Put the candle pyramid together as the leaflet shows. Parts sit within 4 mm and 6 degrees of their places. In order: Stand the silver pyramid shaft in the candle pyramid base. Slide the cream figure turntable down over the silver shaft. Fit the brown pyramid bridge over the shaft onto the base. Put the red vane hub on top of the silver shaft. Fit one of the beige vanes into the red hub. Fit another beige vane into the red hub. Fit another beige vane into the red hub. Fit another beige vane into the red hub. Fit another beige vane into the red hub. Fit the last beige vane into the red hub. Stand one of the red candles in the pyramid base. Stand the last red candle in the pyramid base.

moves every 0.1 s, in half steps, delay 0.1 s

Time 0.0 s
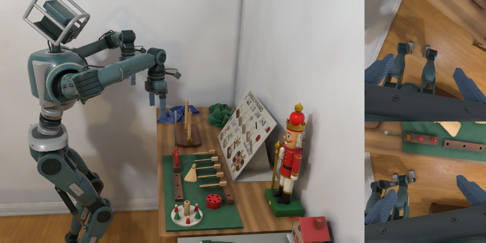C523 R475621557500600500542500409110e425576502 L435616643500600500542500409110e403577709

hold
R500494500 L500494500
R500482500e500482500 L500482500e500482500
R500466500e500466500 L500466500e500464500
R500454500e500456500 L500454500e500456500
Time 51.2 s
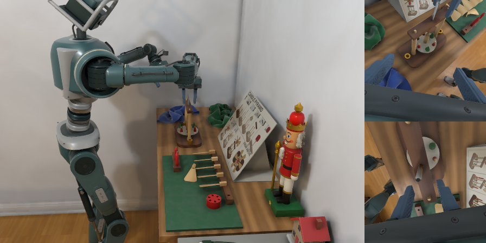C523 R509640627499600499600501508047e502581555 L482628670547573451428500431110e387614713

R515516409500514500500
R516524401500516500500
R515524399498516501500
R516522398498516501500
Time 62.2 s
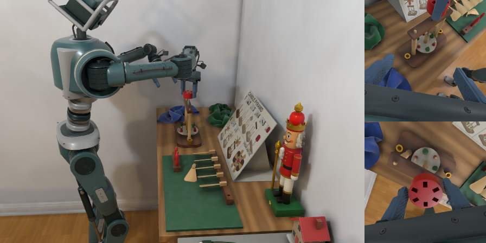C523 R508634637498600498574500433064e500577564 L482628670547573451428500431110e388614713

R500458500500500500460
R502444499500500500460
R502442493500502500463e499468496
R510456480500506500500e502470480
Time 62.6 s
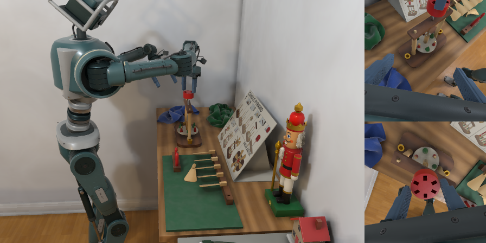C523 R508626637498600498574500433050e499574564 L482628670547573451428500431110e388614713

R516474465500510500500
R523502449502514499500
R529526436502518499500
R532550431502522499500
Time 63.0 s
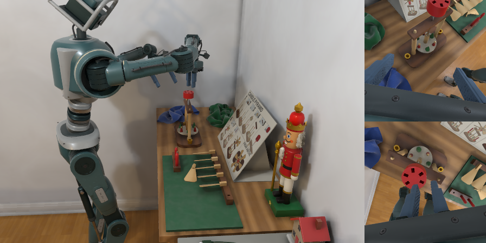C523 R511621630499600499569500428022e501570556 L482628670547573451428500431110e387614713

R532562431502524499500
R531570432502526499500
R529574434500526497500e502530438
R530576435500526497500e497528441
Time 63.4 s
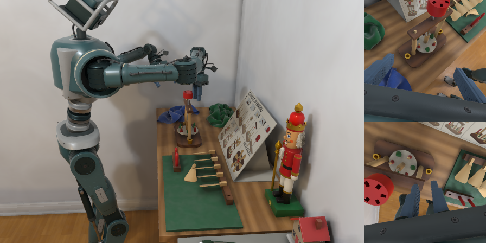C523 R518634614500600500555500416022e503577541 L482627670547573451428500431110e387614713

R530576435502524496500e496530447
R529576436502524496500e492530445
R529574436502526499500
R529574434502526499500
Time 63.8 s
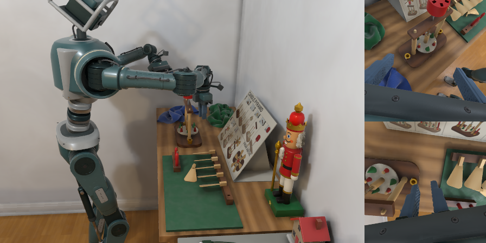C523 R525651600503600501538500407022e502584528 L482628670547573451428500431110e388615713

R531574432500524497500
R531570432500524497500
R529562436500524497500
R523548449500518497500
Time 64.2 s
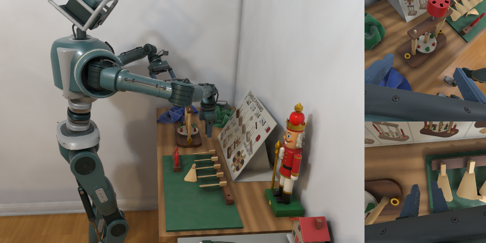C523 R531667585504600501519500402022e500591519 L482628670547573451428500431110e387614713

R516534462500512497500
R508516481
R503504495
hold
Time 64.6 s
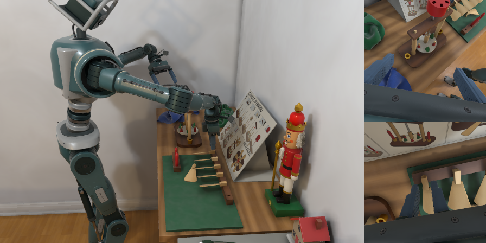C523 R535675577506600501509500400022e498594514 L482628670547573451428500431110e387614713

hold
R500510503e502498506
R500520503e503502510
R501520502
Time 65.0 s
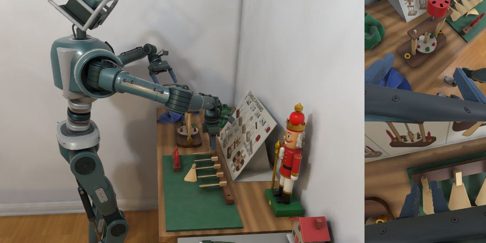C523 R535676577506600500509500400022e498594515 L482627670547573451428500431110e387614713

R501518502500502500500
R500516500
R502514499
R503510500
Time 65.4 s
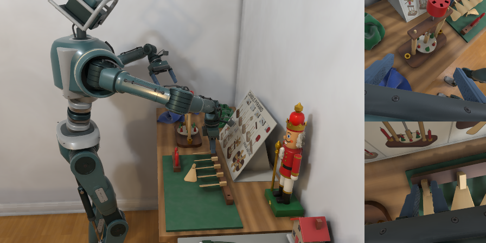C523 R535680577506600500508500400022e498595516 L482628670547573451428500431110e387614713

R501506502
hold
hold
R500500500500500500478
hold
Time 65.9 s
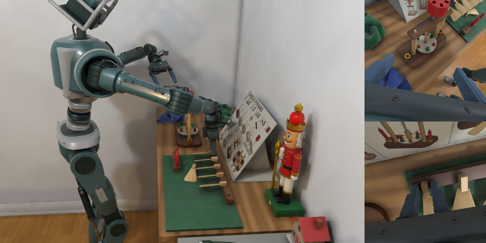C523 R535681577506600500508500400022e498596517 L482628670547573451428500431110e387614713

hold
hold
hold
hold
R497480500
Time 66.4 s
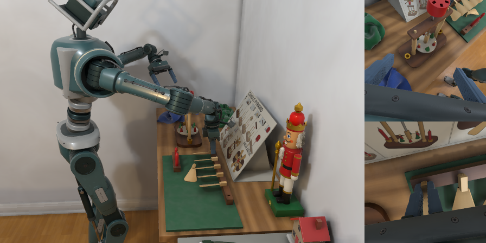C523 R535681577506600500508500400010e498596517 L482628670547573451428500431110e387614713

R496458501
R494444502
R492438509500502500500
R484434525500506500500
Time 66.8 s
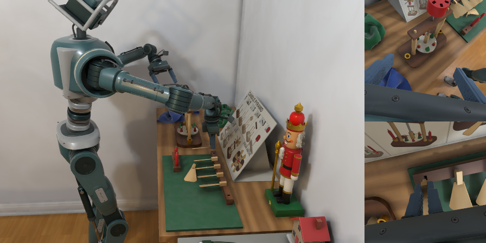C523 R534674577506600500509500400010e498593515 L482627670547573451428500431110e387614713

R477432541499510498500e510470515
R471432556499514498500e514468530
R467432564499516498500
R467432564499516498500
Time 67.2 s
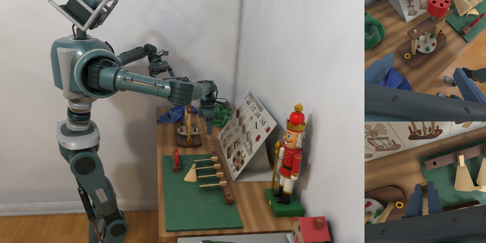C523 R530659586508600500501499400010e500587518 L482628670547573451428500431110e387614713

R467432562499514498500
R467430562500514497500
R469430560500516497500
R467430562499516498500e506464559
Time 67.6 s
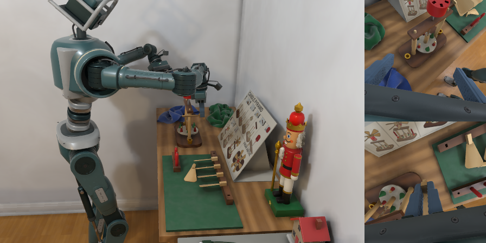C523 R523643600510599498489499401010e502581528 L482628670547573451428500431110e387614713

R467430562499514498500e503458562
R467432564499514498500
R465438568500516497500
R461450574500516497500
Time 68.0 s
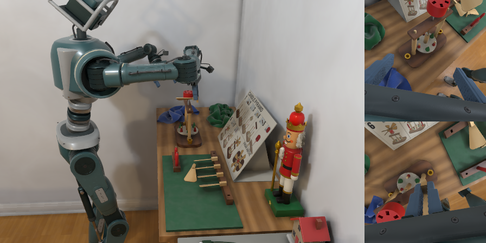C523 R516627614512599495478498403010e503573541 L482627670547573451428500431110e388614713

R459460578499518498500
R458482576499518498500
R461500574500516497500
R471512556500512497500e481498560
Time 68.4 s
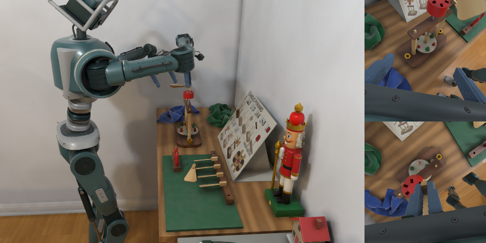C523 R507619630513599493465498407010e500569559 L482628670547573451428500431110e388614713

R480516539499506498500
R489512519500502500500
R497506505
hold
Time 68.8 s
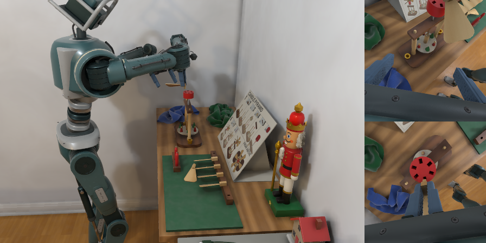C523 R502622640514599491459497409010e497569570 L482628670547573451428500431110e387614713

hold
R502506499500502500500
R502512499
R502512499
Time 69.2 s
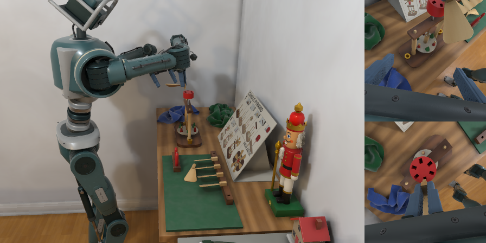C523 R502622640514599491458498409010e497570569 L482628670547573451428500431110e387614713

R500510500503500500500
R500510500
R502510499
R502512499503498508500
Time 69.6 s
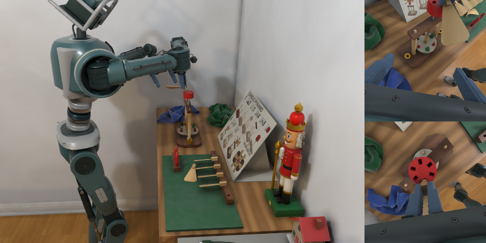C523 R502625640513599492458499409010e497571569 L482628670547573451428500431110e387614713

R502514499508498514500
R502510499
R500506500501500504500
R498502501
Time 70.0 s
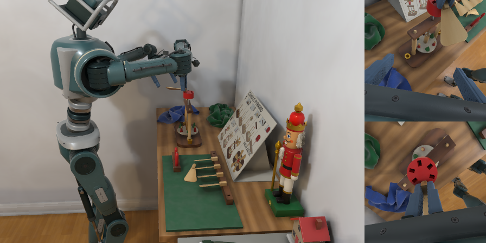C523 R503627639507600496459500409010e498574566 L482628670547573451428500431110e387614713

hold
hold
R500500500500500500510
R500500500500500500503
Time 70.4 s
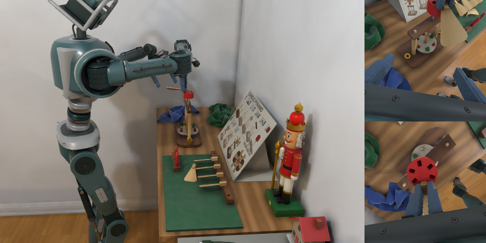C523 R502628639506600496459499409010e498574566 L482628670547573451428500431110e387614713

hold
hold
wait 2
R498480501
R497460500
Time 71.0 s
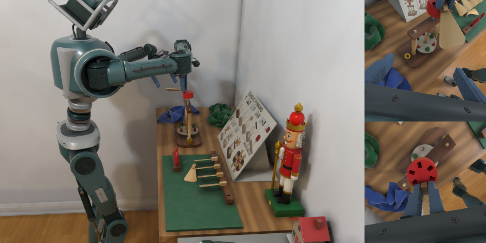C523 R502628639506600496459499409013e498574566 L482628670547573451428500431110e387614713

R499460493
R504474479500498500509
R512494457500494500500e512490457
R520512435500492500500
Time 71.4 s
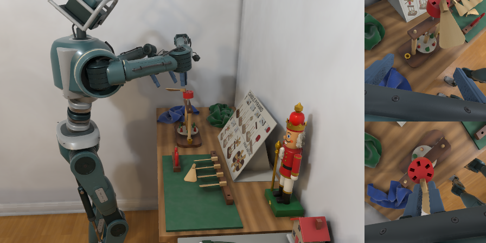C523 R502620637506600496460499409018e499571565 L482628670547573451428500431110e387614713

R525528419500490500500
R526538411500490500500
R528540409500490500500
R528542409498490501500
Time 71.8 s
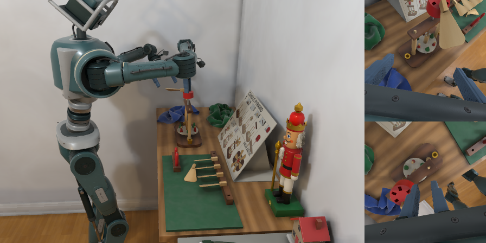C523 R507625620507600497466499406022e503573547 L482627670547573451428500431110e387614713

R529542408498490501500e497516408
R528542409500490500500
R528540409499490498500
R528542409497488500500
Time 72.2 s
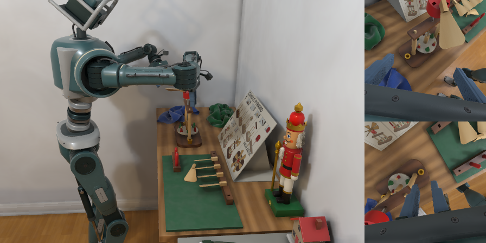C523 R514635600506600498474499403022e502578527 L482627670547573451428500431110e387614713

R528542409500488500500
R528542409500490500500
R529542408500490500500
R528540409500490500500e466502435
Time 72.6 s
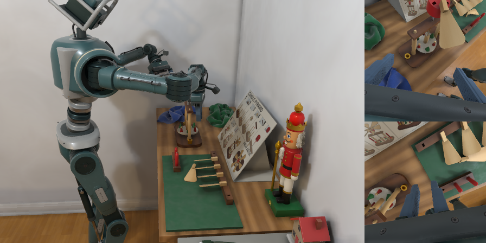C523 R520644580507600498482499402022e497582509 L482628670547573451428500431110e387614713

R529540408500490500500
R529540408499490498500
R528542409499490498500
R528542409500490500500
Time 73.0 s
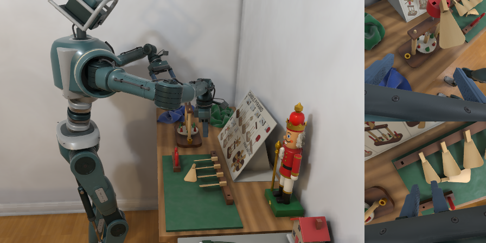C523 R526653559506600499490499400022e489584495 L482628670547573451428500431110e387614713

R528540409500490500500
R528542409500490500500
R528542409500488500500
R528542409499488498500
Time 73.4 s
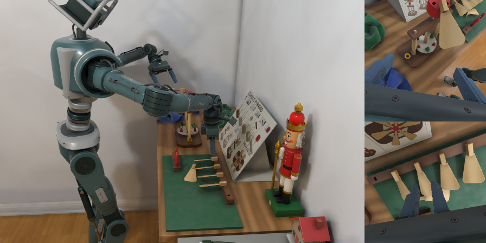C523 R532663539506600500498500400022e481585486 L482627670547573451428500431110e387614713

R527540412499490498500
R526536416500490500500
R520528435500492500500
R514520453499496498500
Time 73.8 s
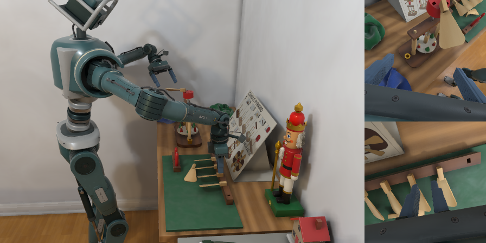C523 R538672520506600501507500400022e477587482 L482627670547573451428500431110e387614713

R507510477499498498500
R502502493
hold
hold
R501512502
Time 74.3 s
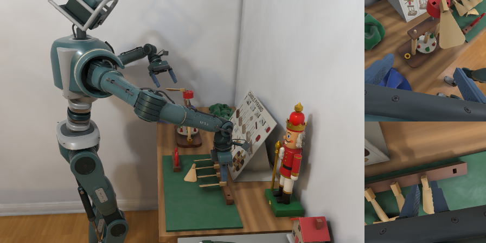C523 R540674513506600500509500400022e476587481 L482628670547573451428500431110e387614713

R502524503
R501524502e509502508
R501518502e508500507
R501514502e508502507
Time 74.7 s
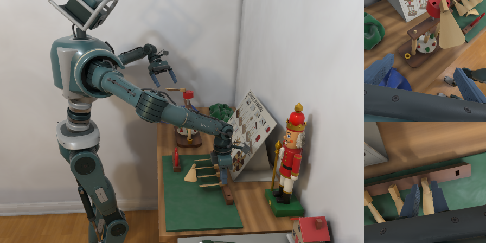C523 R540678514506600500509500400022e478588483 L482628670547573451428500431110e387614713

R500514500
R502510499
R500508500
hold
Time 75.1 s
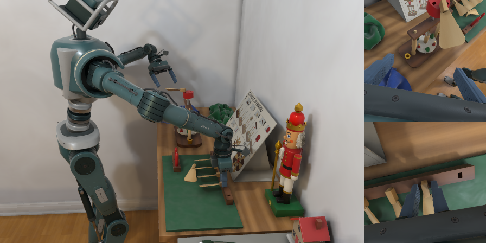C523 R540681514506600500509500400022e479588484 L482627670547573451428500431110e387614713

hold
R500500500500500500478
hold
hold
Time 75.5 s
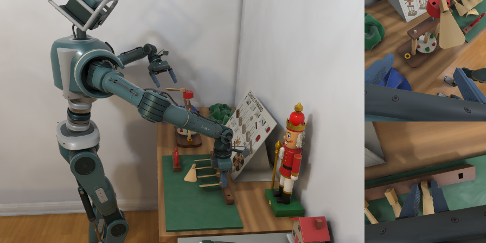C523 R540681514506600500509500400019e479589484 L482627670547573451428500431110e387614713

hold
hold
hold
R498478501
R496456501
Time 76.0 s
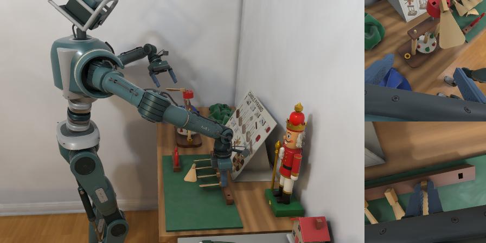C523 R540682514506600500509500400010e479589484 L482628670547573451428500431110e387614713

R493444508500496500500
R492444519500492500500
R487448541500484500500
R481454566500476500500
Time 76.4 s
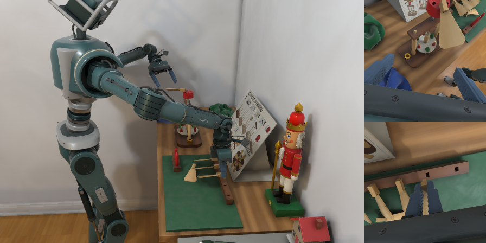C523 R539670516507600501512500401010e476586481 L482627670547573451428500431110e387614713

R478460581500468500500
R477464590502464499500
R476466593500464497500
R476462593500464497500
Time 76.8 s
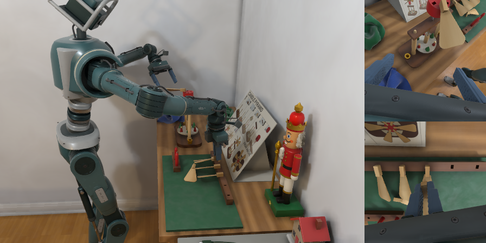C523 R534661533507600503534500406010e478585482 L482628670547573451428500431110e387614713

R476462593500464500500e532490531
R477462590500466500500
R477458590502466499500
R475458591502464499500
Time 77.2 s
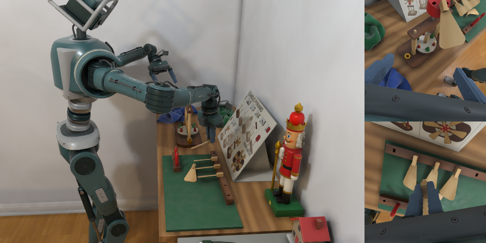C523 R529653553507600504558499419010e484583489 L482628670547573451428500431110e388614713

R477458590502464499500
R477458590502464499500
R475458591503464500500e536484558
R475458588503464500500e532482564
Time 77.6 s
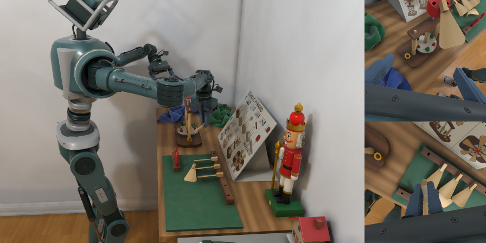C523 R524643573507599508579500438010e492582500 L482628670547573451428500431110e388614713

R475460591502464499500e532482569
R475462591502466499500
R475462591502466499500
R475464591502464499500
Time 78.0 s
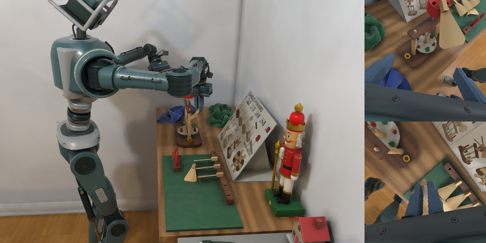C523 R518634593504599511592500462010e499578514 L482628670547573451428500431110e387614713

R475466594503464500500
R475468594503464500500
R473472592502466499500e507484586
R476476585502468499500e501480578
